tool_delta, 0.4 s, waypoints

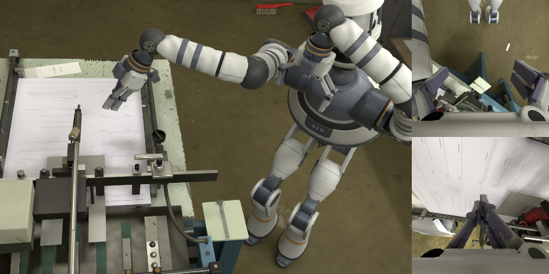R -143 941 986, -44 89 -12, 36 5 -93, 0. L 354 795 931, 0 100 0, 81 0 -59, 120. Camera 1863, 9 72 68, 99 -13 0

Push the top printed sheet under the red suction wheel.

R466528564508481523501 L500500500500500500500
